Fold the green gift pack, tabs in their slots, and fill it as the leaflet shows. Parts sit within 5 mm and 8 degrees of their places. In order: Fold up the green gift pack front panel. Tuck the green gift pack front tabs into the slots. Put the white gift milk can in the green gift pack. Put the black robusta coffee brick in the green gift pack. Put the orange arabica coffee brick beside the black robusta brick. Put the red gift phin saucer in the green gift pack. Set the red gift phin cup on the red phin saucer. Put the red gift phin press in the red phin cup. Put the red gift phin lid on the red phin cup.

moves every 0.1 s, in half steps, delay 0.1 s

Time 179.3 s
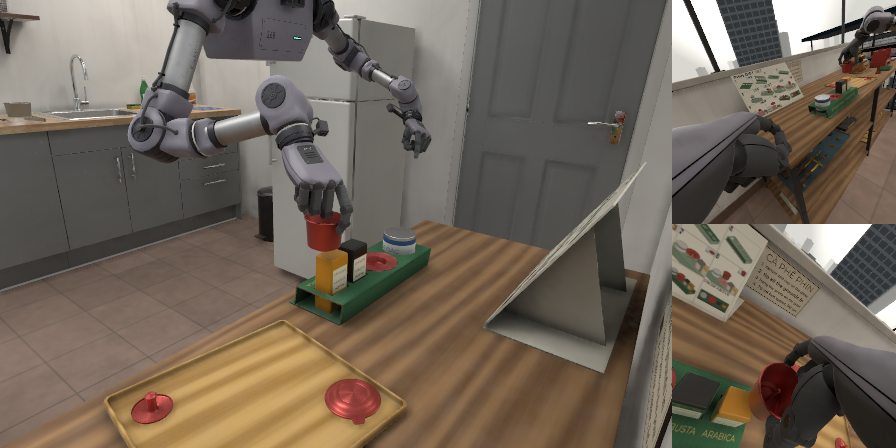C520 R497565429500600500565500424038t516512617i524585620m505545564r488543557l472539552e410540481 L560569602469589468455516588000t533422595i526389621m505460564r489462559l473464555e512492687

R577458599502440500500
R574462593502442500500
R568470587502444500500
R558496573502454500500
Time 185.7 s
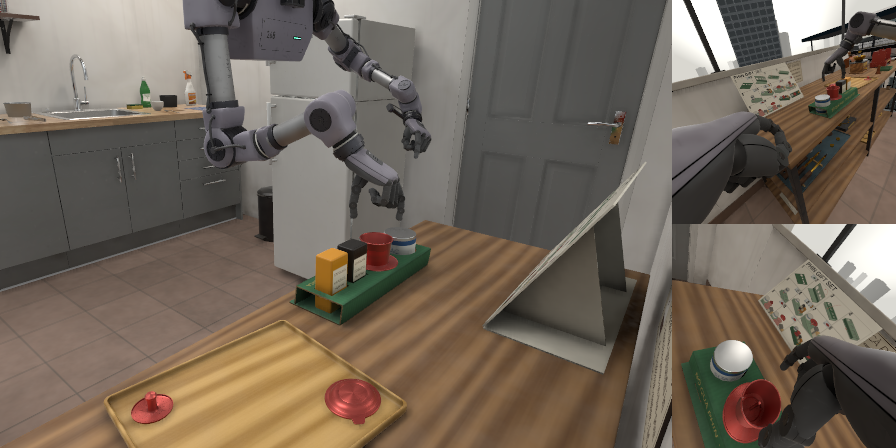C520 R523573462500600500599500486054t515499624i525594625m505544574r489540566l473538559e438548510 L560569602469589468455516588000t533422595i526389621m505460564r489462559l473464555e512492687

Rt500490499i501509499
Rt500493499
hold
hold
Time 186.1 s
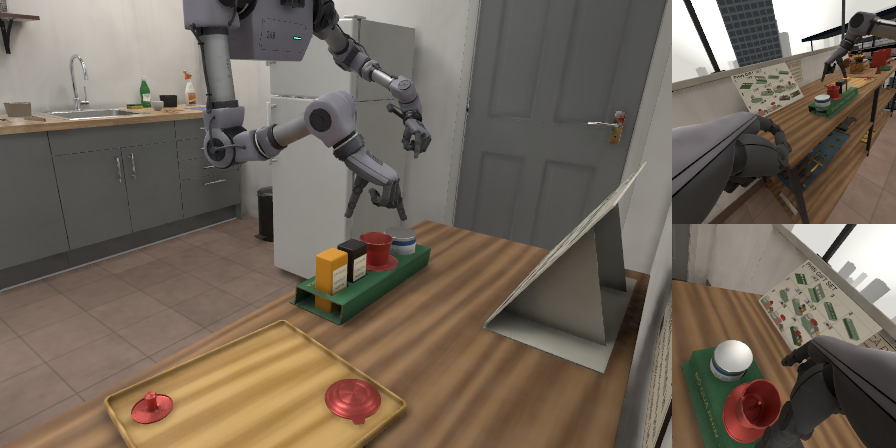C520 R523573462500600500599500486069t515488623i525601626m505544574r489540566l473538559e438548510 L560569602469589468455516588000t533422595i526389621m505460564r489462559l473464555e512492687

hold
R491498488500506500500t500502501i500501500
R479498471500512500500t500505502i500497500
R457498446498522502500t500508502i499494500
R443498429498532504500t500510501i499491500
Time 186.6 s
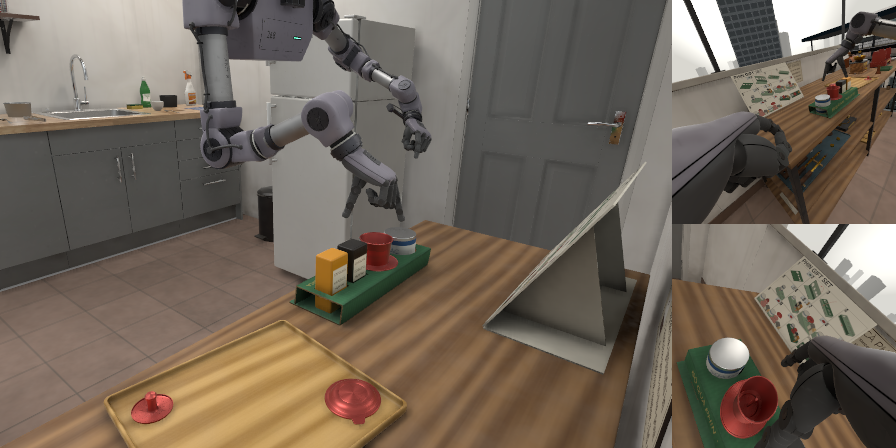C520 R521572459500600500598500481068t515489624i525600626m505544574r489540566l473538559e435548507 L560569602469589468455516588000t533422595i526389621m505460564r489462559l473464555e512492687

R430500413496540504500t500511500i499491499
R423504403496544504500t500510499i499490499
R423512401496544504500t500509500i499490500
R423520401496544504500t500509500i499490500
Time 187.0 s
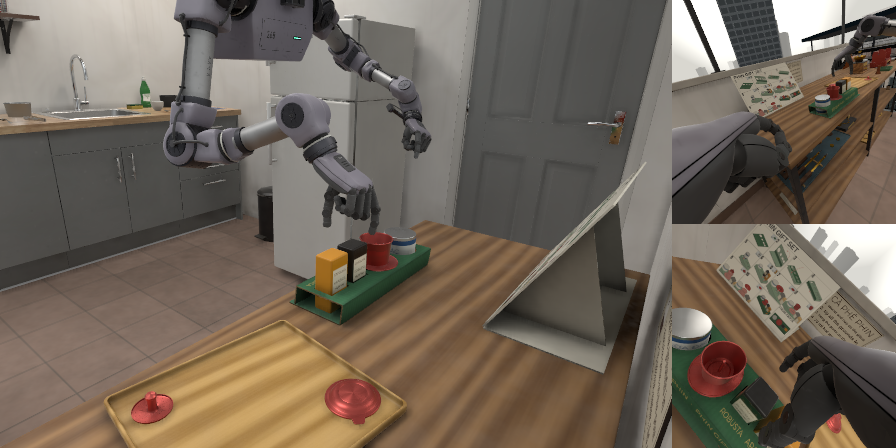C520 R504573439496600498587503451046t515504624i524586625m505544574r489540566l473538559e414543487 L560569602469589467455516588000t533422595i526389621m505460564r489462559l473464555e512492686

R423524401496546504500t500510500i499490500
R421526402496546504500t500510500i499489500
R421526402494546504500t500509500i499489500
R423526403494546506500t500508500i500495500
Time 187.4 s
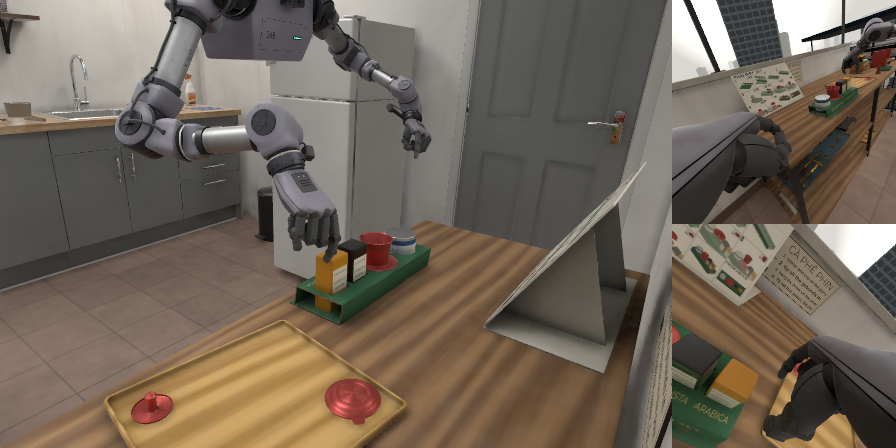C520 R489577420493600498569504428031t515514625i523575626m505544574r489540566l473538559e402534475 L560569602469589467455516588000t533422595i526389621m505460564r489462559l473464555e512492687

R423528401496546506500t500508500i500495500
R425526401496544504500t500500499i500496499
R423526401496544504500t500504499i499491498m500500498r500500498l500500498
R421526404496546504500t500501500i500499500m500499500r500499500l500500501
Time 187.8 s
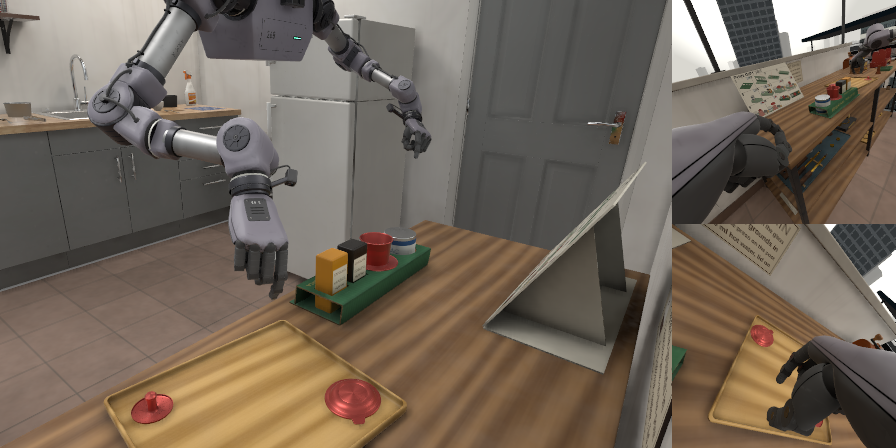C520 R472583399488599499541504409018t515522624i522568626m505544574r489540566l473538559e397526465 L560569602469589467455516588000t533422595i526389621m505460564r489462559l473464555e512492687

R423526401494546504500t500504501i500502501r500500501l500500501
R423524401494546506500t500501500i500502501m500500501r500500501
R430520411496540506500t500506499i500496499m500500498r500501499l500500499
R436518421496536504500t500501500i500501500m500501500r500501500l500500499
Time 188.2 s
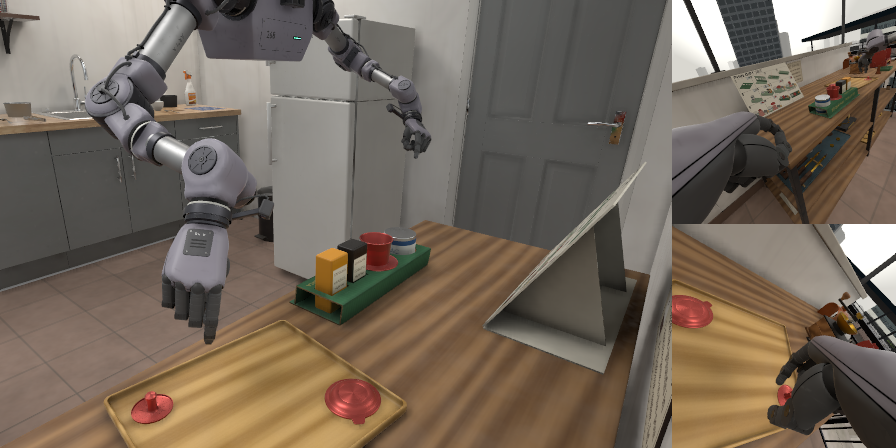C520 R455588377485599500508502400015t515524625i522566626m505543574r489540566l473538560e402523458 L560569602469589467455516588000t533422595i526389621m505460564r489462559l473464555e512492687

R453514442498528504500r500500501l500500501
R474510467498518502500r500499501l500500501
R489506484m500500501
hold
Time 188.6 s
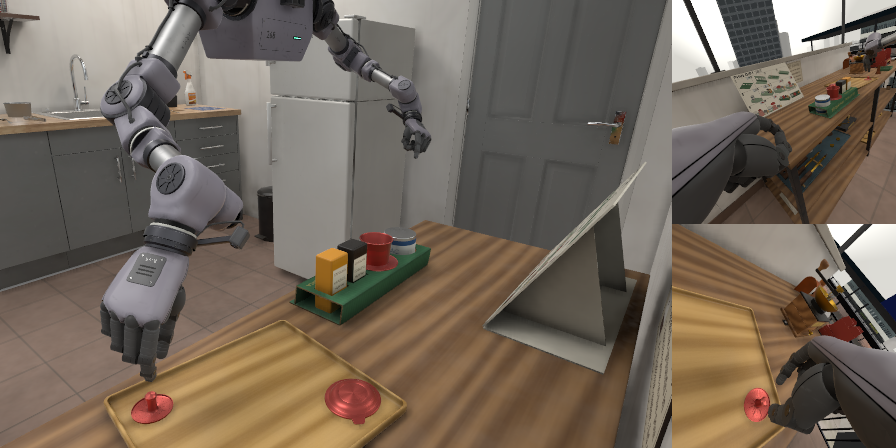C520 R444591364483599503487500401015t515526625i522567626m505544574r489540566l473537560e410523454 L560569602469589468455516588000t533422595i526389621m505460564r489462559l473464555e512492687

R500502502500500502500
R502502502
hold
R500502500
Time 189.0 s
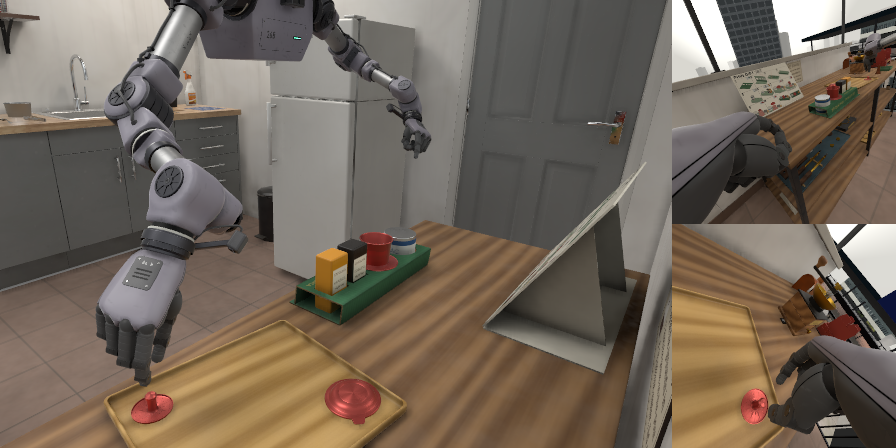C520 R444591364483598502486500401015t515525625i522567626m505544574r489540566l473538560e412524454 L560569602469589468455516588000t533422595i526389621m505460564r489462559l473464555e512492687

R498516502
R496532504
R494546506
R492552504t500503500i500498500
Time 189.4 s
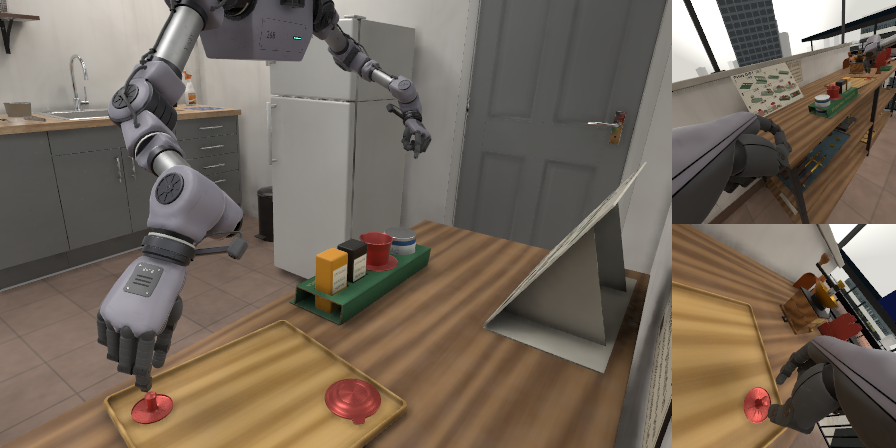C520 R443594364483598503486500401015t515525625i522567626m505544574r489540566l473538560e413525455 L560569602469589468455516588000t533422595i526389621m505460564r489462559l473464555e512492686

R494538502t500506500i500495500
R496522502t500506500
R498508500t500505500i500495500
Rt500505500i500495500
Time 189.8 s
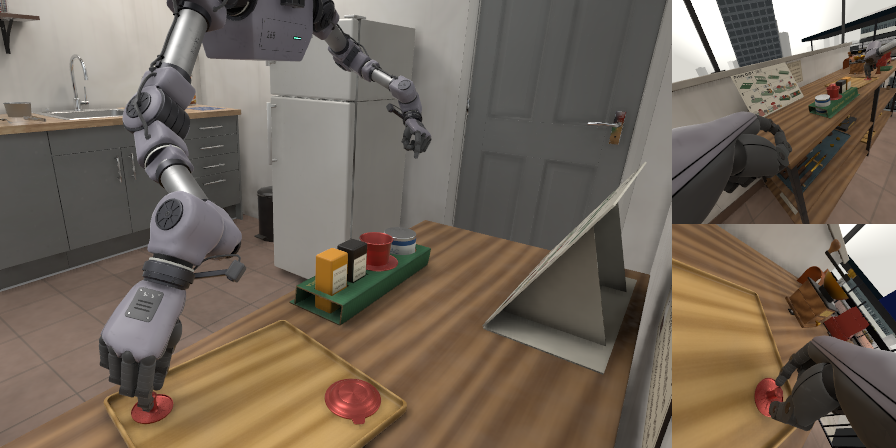C520 R442602365483598503486500401009t515530625i522563626m505544574r489540566l473538560e418528457 L560569602469589468455516588000t533422595i526389621m505460564r489462559l473464555e512492687

Rt500505500i500495500
Rt500505500i500495500
R500500500t500503499i500497499
Rt501507497i500493497m500500498r500501498l500500498
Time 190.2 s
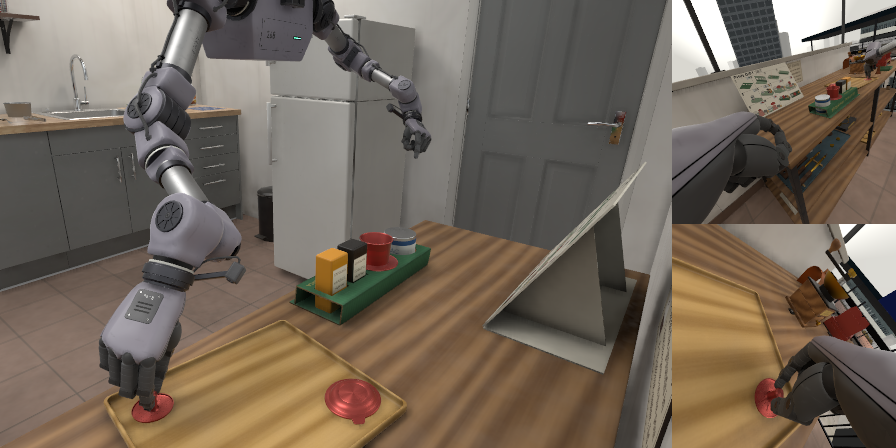C520 R442603365483598502486500401003t515534625i521559626m505544574r489540566l473538560e418528457 L560569602469589468455516588000t533422595i526389621m505460564r489462559l473464555e512492687

Rt501510496i499490496m500500497r500500497
Rl500500497
Rt502510497m500500497r500500497
Ri499490497m500500497r500500497l500500498
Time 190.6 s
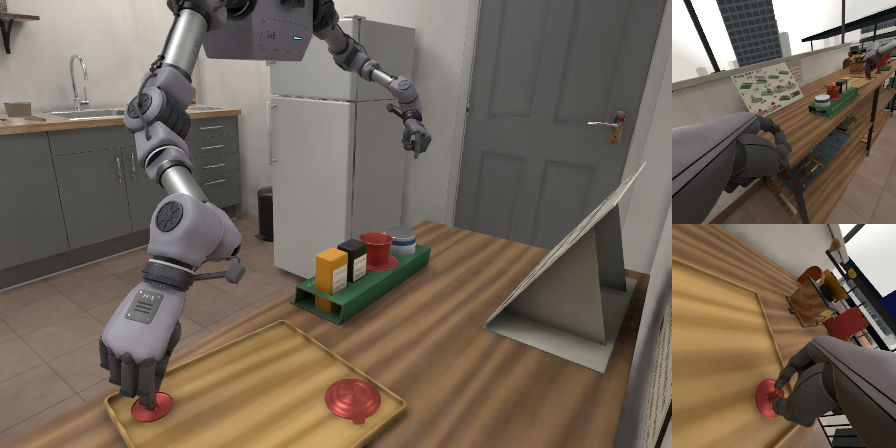C520 R442603365483598502486500401001t514535624i521558625m505544572r489540564l473538558e418528457 L560569602469589468455516588000t533422595i526389621m505460564r489462559l473464555e512492687

Rt503506499i499493498m500500497l500500498
Rt503504500i500496499m500500497r500500497l500500498
Rt503504499m500500497r500501498l500501498
hold
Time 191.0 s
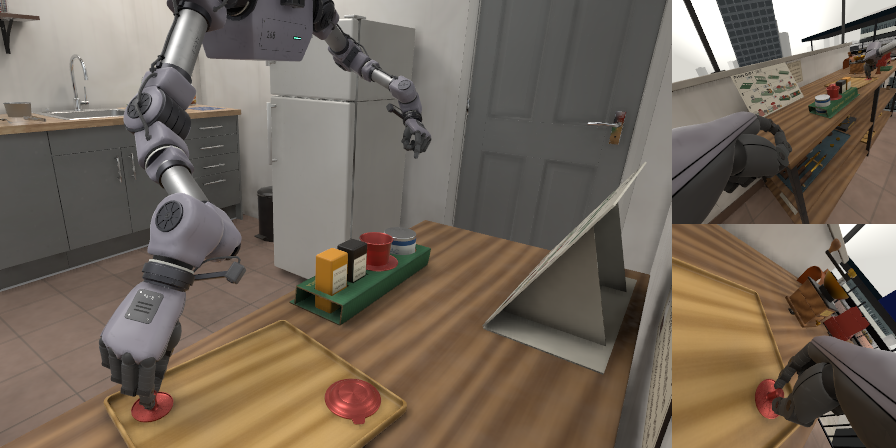C520 R442603365483598502486500401002t514534624i521558626m505544568r489540561l473538555e418528457 L560569602469589468455516588000t533422595i526389621m505460564r489462559l473464555e512492687

Rm500500499r500501500
R500494500
R502486502
R508478510500494500500
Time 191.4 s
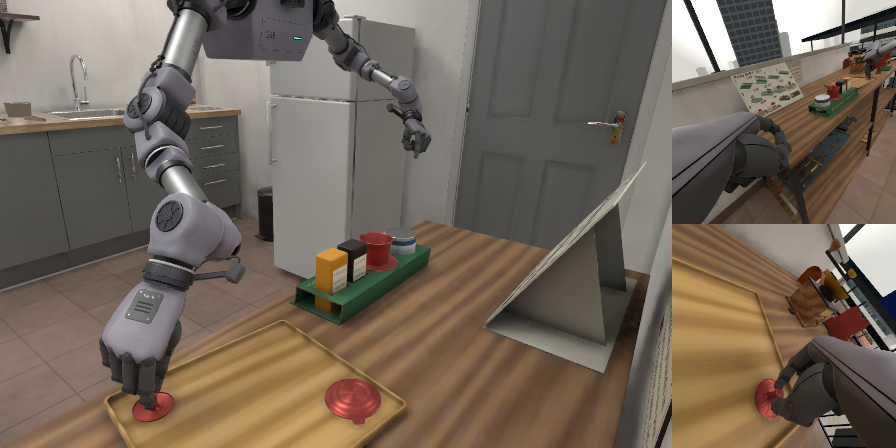C520 R442602365483598502486500401002t515534624i521559626m505544566r488541559l473538554e417527457 L560569602469589468455516588000t533422595i526389621m505460564r489462559l473464555e512492687

R519472523500488500500m500500501r500500501
R536472548500478500500
R555472569500466500500i499495498
R568474583500458500500t501506499i499494498r500500499
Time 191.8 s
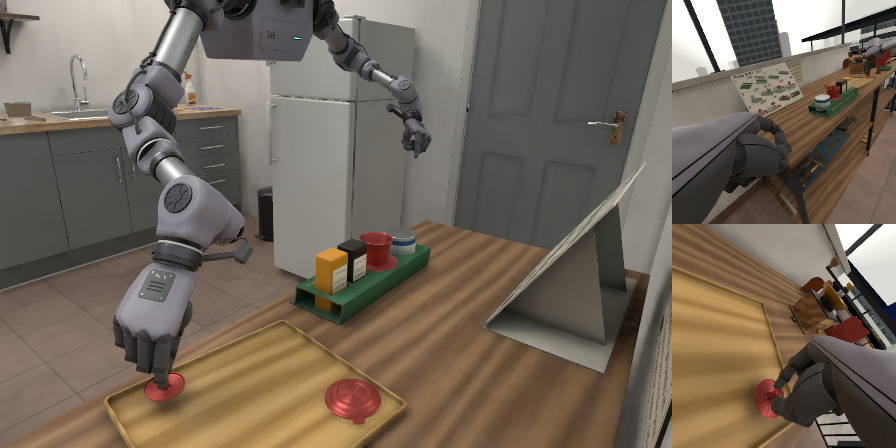C520 R446597370482598500495500400002t515534624i521559626m505544567r488541560l473538554e409527459 L560569602469589467455516588000t533422595i526389621m505460564r489462559l473464555e512492686

R574470593502454500500t501507498i499493497m500500499l500501499
R577464595502452500500t501509498i499492497m500500498r500501498
R577458595502452498500t502510497i499491497m500500497r500501498l500501498
R574456591502452498500i499490497r500501498
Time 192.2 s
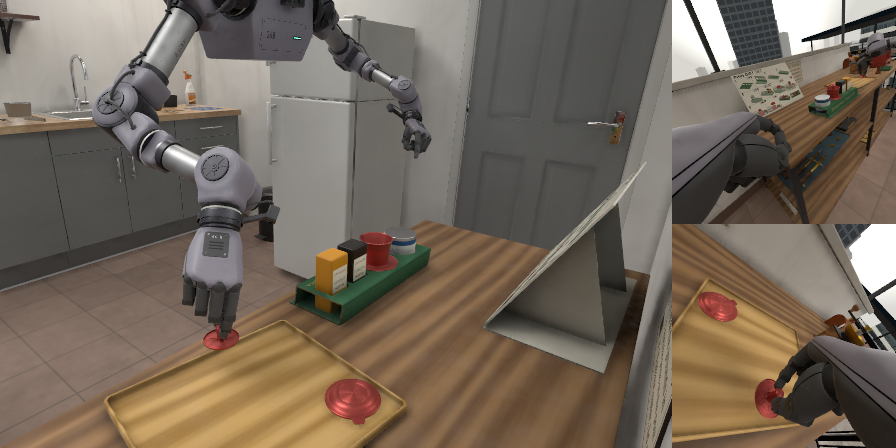C520 R464589391483598494532499405002t514534624i521558625m505544566r488542559l472539553e398527467 L560569602469589468455516588000t533422595i526389621m505460564r489462559l473464555e512492686

R576452593502450500500t503510497m500501498r500501498l500501498
R574452591502452500500m500501498r500501498
R574450591502452500500i499490496
R574450593502452500500
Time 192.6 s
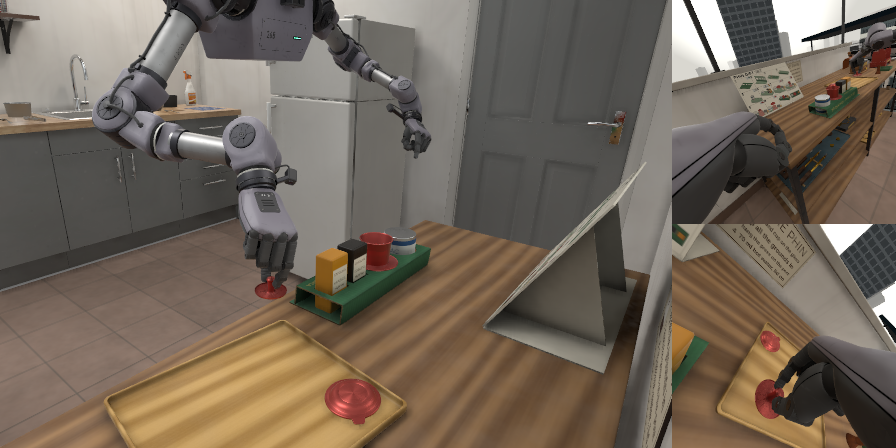C520 R480579411486598488563500423002t514535624i521558626m505545563r488543556l472540551e398531473 L560569602469589468455516588000t533422595i526389621m505460564r489462559l473464555e512492686

R576450591502452498500
R576450591502450498500
R576452591500450500500
R576466591500450500500
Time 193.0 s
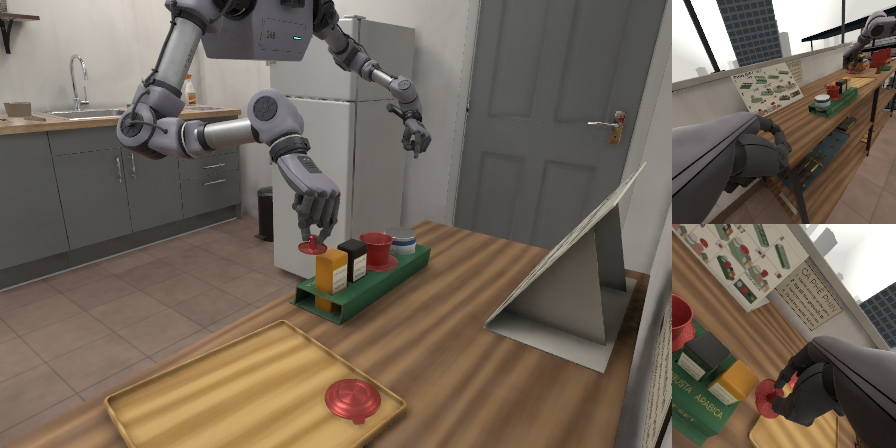C520 R494569428491598485584500446002t514535624i521558625m505545563r488543556l472540551e405538481 L560569602469589468455516588000t533422595i526389621m505460564r489462559l473464555e512492687

R574484591502452500500
R572508589502452500500
R570530583502452500500t503509498i499491497
R564546575500456500500t503508498i499492497
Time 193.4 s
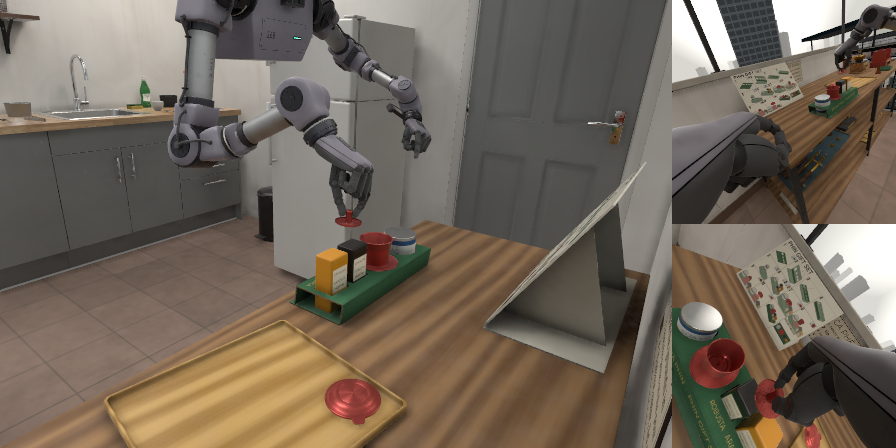C520 R510566447496598483598500479002t514535624i521558625m505545563r488543556l472540551e425547498 L560569602469589468455516588000t533422595i526389621m505460564r489462559l473464555e512492687

R553550566500462500500t503505499i500495499m500500501r500499501l500500501
R538540550502470498500t503504499i500496499m500499502r500499502l500499502
R523524531502482498500t502505498i499495498m500499503r500499503
R511512514500492500500t501506498i499493497
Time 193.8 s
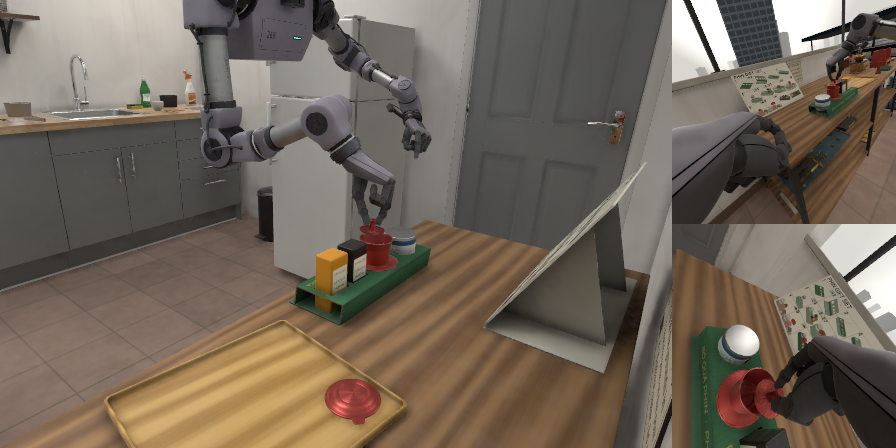C520 R522576462502598483600500510002t516534625i521559626m505544564r488542557l472540552e437548513 L560569602469589468455516588000t533422595i526389621m505460564r489462559l473464555e512492687

Rt501505499i500495498m500500502l500499501
Rm500500502
Rr500499501
Rl500500501
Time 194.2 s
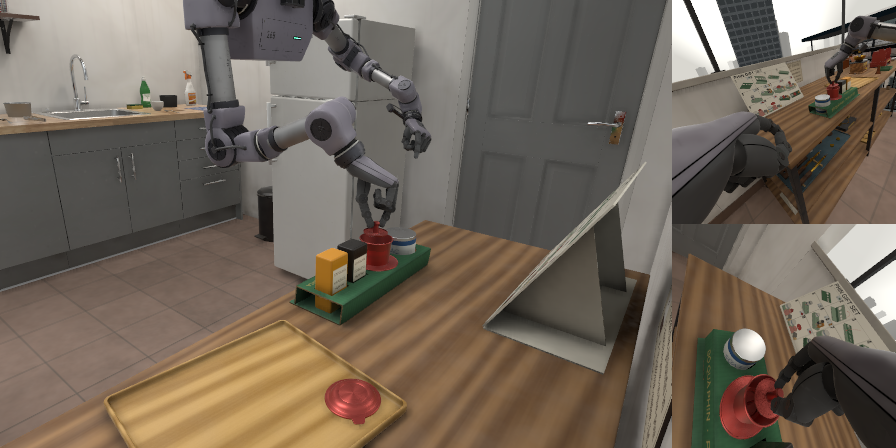C520 R523577463502598483599500512002t515534625i521558625m505544566r488542559l473539553e438548513 L560569602469589468455516588000t533422595i526389621m505460564r489462559l473464555e512492687

hold
R502502500
R504504500
R504506502
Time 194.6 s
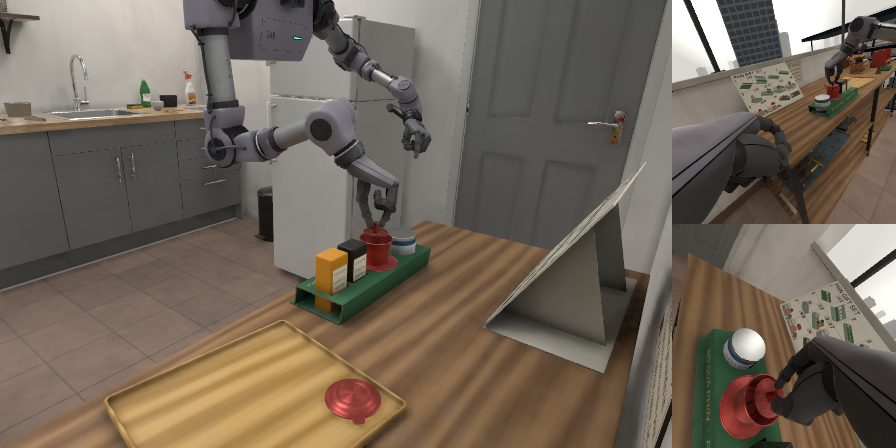C520 R524577463502598483599500511002t515534625i521558625m505544567r488541560l473539554e438548513 L560569602469589468455516588000t533422595i526389621m505460564r489462559l473464555e512492687

R502508500
R498512500
R498512500
R500512500
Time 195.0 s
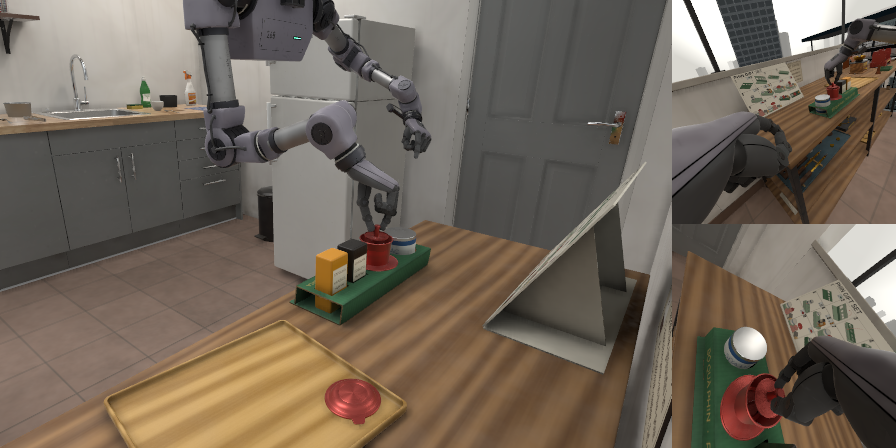C520 R524579463502598483599500511002t515534625i521558625m505544567r488541560l473539554e438548514 L560569602469589468455516588000t533422595i526389621m505460564r489462559l473464555e512492687

R500512500
R500512500
R500512500
R500512500
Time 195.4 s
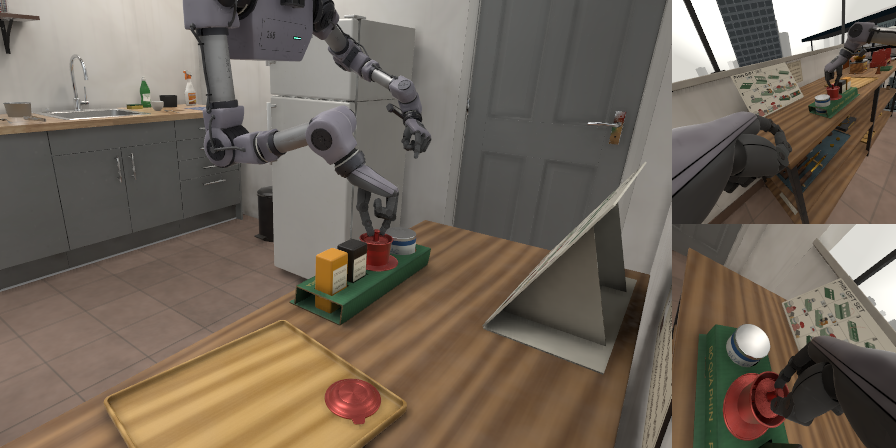C520 R524582463502598483599500511002t515534625i521558625m505544567r488541560l473539554e437548514 L560569602469589468455516588000t533422595i526389621m505460564r489462559l473464555e512492687

R500512500
R500512500
R500510500
R500510500
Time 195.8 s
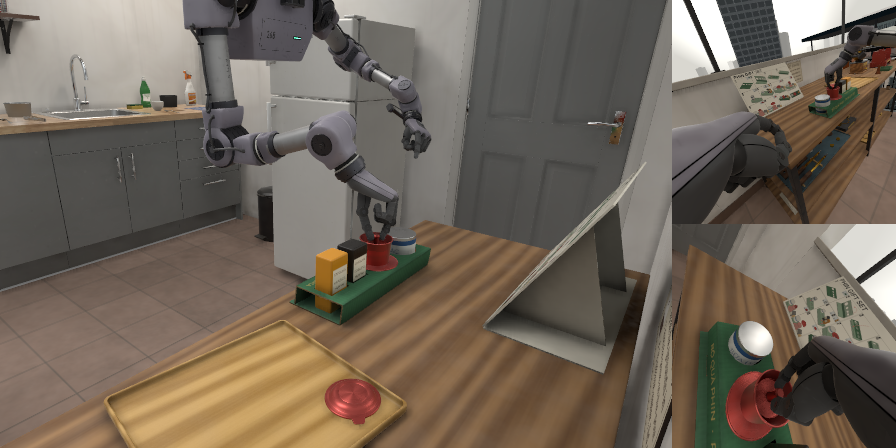C520 R524584463502598483599500511002t515534625i521558625m505544567r488541560l473539554e436548514 L560569602469589468455516588000t533422595i526389621m505460564r489462559l473464555e512492687

R500512500
R500512500
R500510500
R500506500
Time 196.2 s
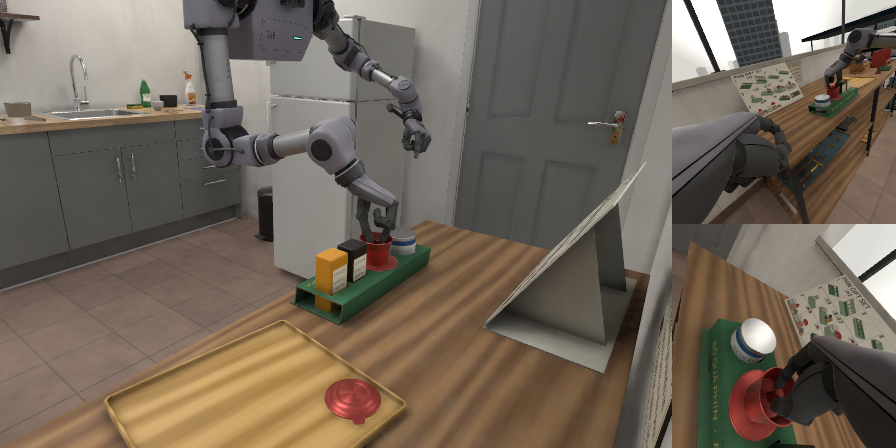C520 R524587463502598483599500511002t515534625i521558625m505544567r488541560l473539554e436548514 L560569602469589468455516588000t533422595i526389621m505460564r489462559l473464555e512492687

hold
hold
Rt501505499i500496499
Rt500502500i500499500
Rt500499500i500501500
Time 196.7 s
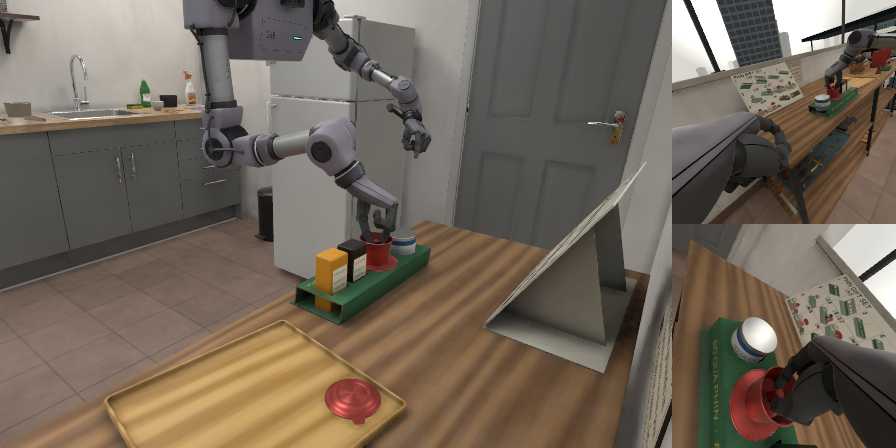C520 R524587463502598483599500511003t515534625i521559626m505544567r488541560l473539554e436548514 L560569602469589468455516588000t533422595i526389621m505460564r489462559l473464555e512492687

hold
Rt500499500
Rt500499500i500501500
Rt500497500i500502500
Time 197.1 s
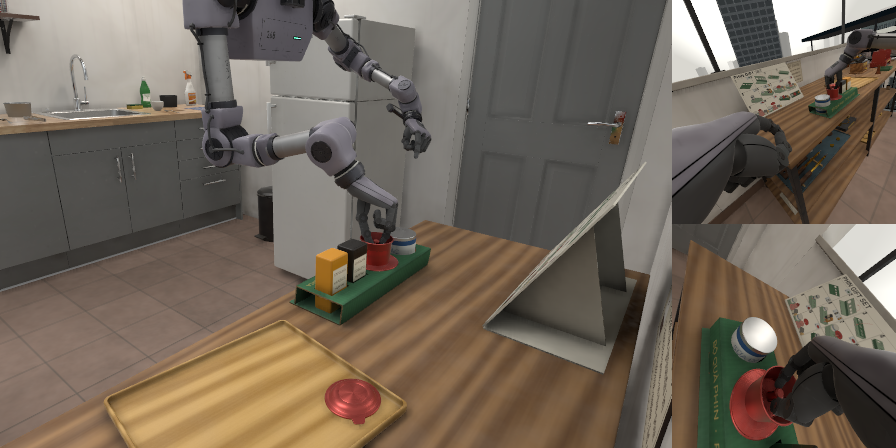C520 R524587463502598483599500511005t515532625i522560626m505544567r488541560l473539554e436548514 L560569602469589468455516588000t533422595i526389621m505460564r489462559l473464555e512492687

Rt500496500i500504500
hold
hold
R500502500t500497500i500504500
Rt500496500
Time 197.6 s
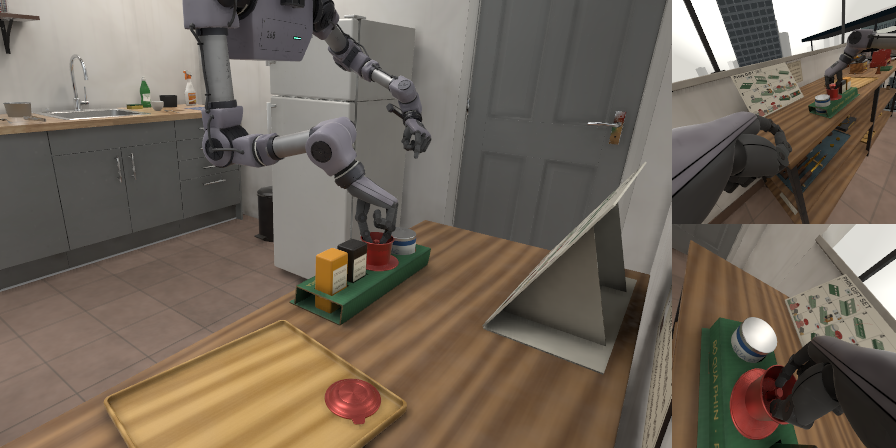C520 R524587463502598483599500511007t515531625i522561625m505544567r488541560l473539554e436548514 L560569602469589468455516588000t533422595i526389621m505460564r489462559l473464555e512492687

Rt500495500i500505501
hold
Rt500494501i501506502
Rt500493501
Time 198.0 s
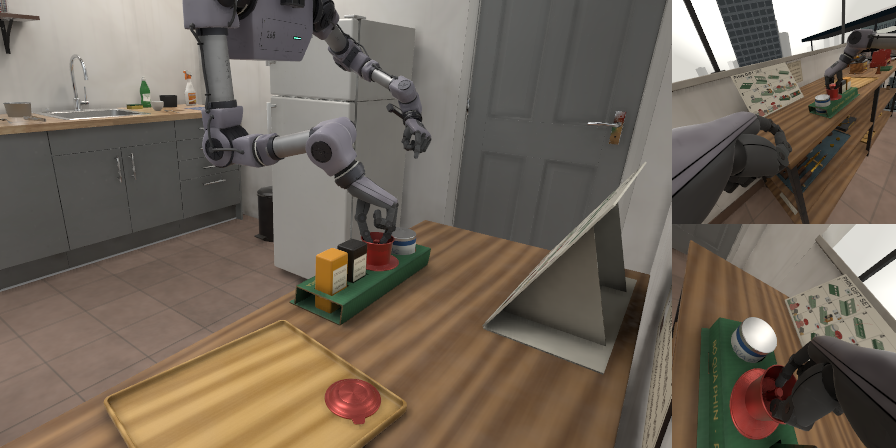C520 R524587463502598483599500511006t516531624i522562625m505544567r488541560l473539554e436548514 L560569602469589468455516588000t533422595i526389621m505460564r489462559l473464555e512492687

R498500500t500492501i501507501
R498494500
R500482500t499491502
R500458500i501506501
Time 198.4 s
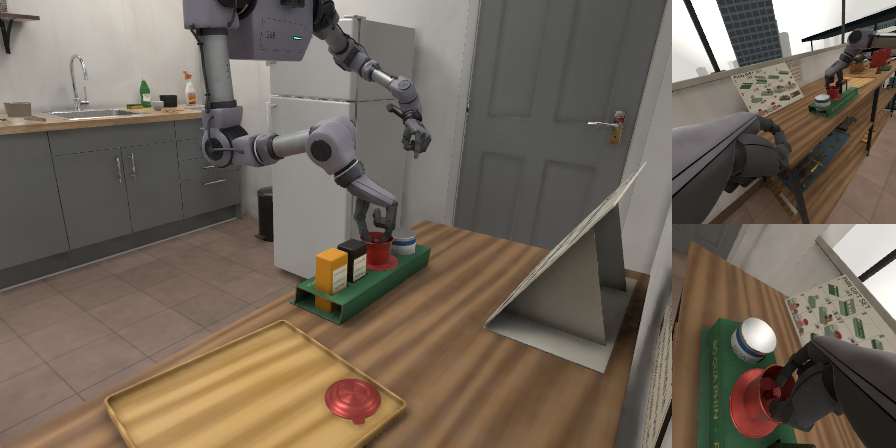C520 R524585463502598483599500511014t516527624i522566626m505544567r488541560l473539554e436548514 L560569602469589467455516588000t533422595i526389621m505460564r489462559l473464555e512492686

R500432500t498497500m500500506r500499505l500499505
R502404500t500506499i500497499m500500507r500499506
R502386500t500513498i499491498m500500504r500500504l500499503
R502380500t500504500i499496500m500500502r500500503l500500502
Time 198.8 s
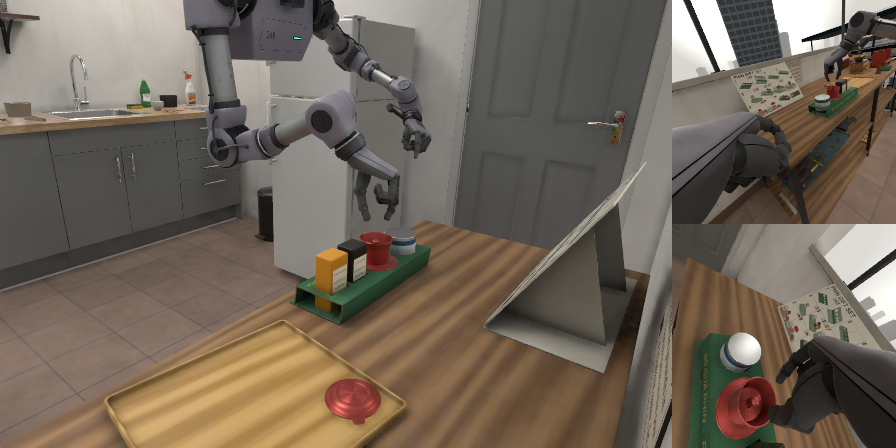C520 R524570463502598483599500511015t515526625i522567626m505544573r489540565l473538559e439548513 L560569602469589468455516588000t533422595i526389621m505460564r489462559l473464555e512492687

R500386500t500503499i500497499r500500501l500500501
R500410500t500497500i500502501m500500501
R500442500
R500470500
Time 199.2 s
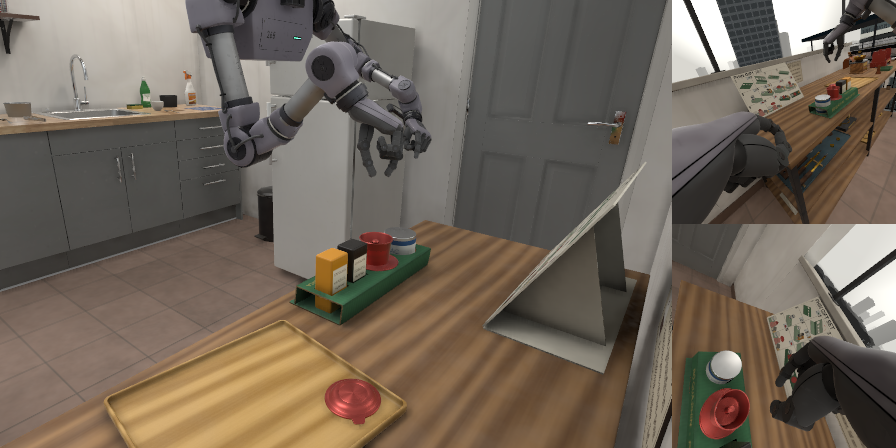C520 R524548463502598482599500511009t515530624i522564625m505544574r489540566l473538560e450547510 L560569602469589467455516588000t533422595i526389621m505460564r489462559l473464555e512492687

hold
hold
R500500500
hold
B506496500
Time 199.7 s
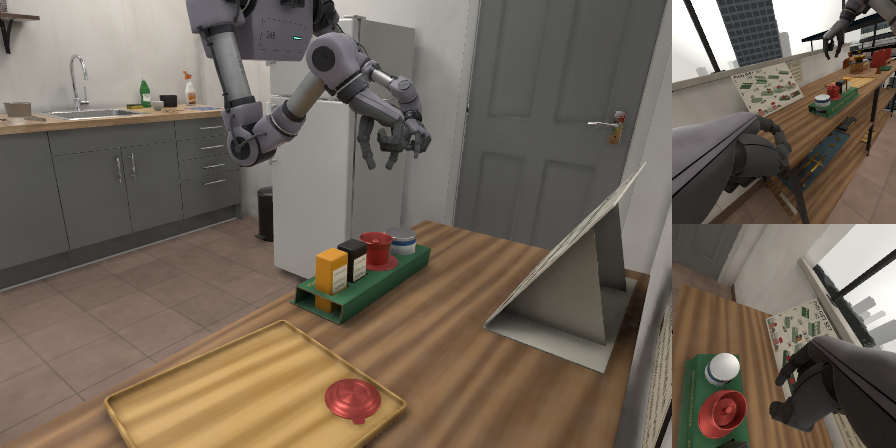C520 R524546463502598483599500511010t515529624i522564626m505544574r489540566l473538560e452546508 L560569602469589468455516588000t533422595i526389621m505460564r489462559l473464555e512492687

B517487500
B530478500
B538473500
B540471500
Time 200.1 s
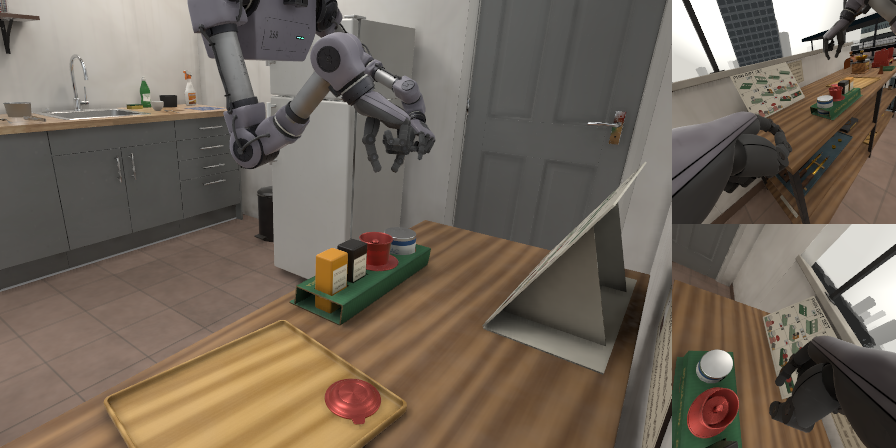C520 R527546456502598483599500511010t515529624i522564626m505544574r489540566l473538560e456546501 L563569595469589467455516588000t533422595i526389621m505460564r489462559l473464555e516492679

B535474500
B525481501
B512491501
hold
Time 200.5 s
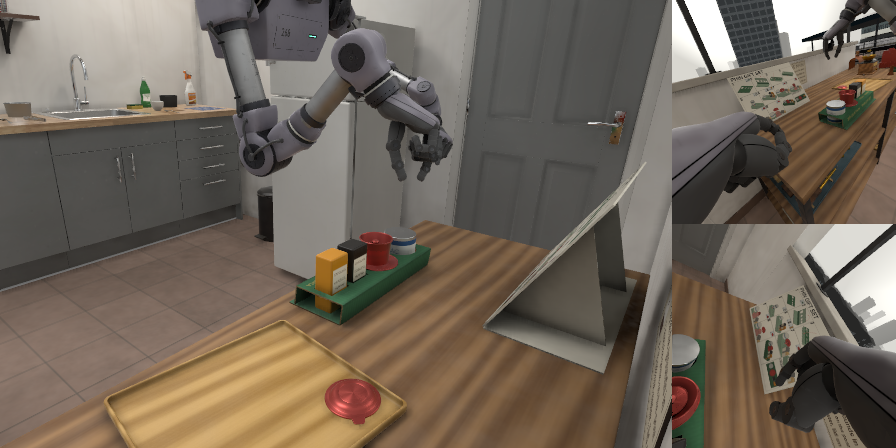C520 R537546438502598483599500512010t515529624i522564626m505544574r489540566l473538560e465546483 L573569577469589467455516588000t533422595i526389621m505460564r489462559l473464555e525492662

hold
hold
hold
hold
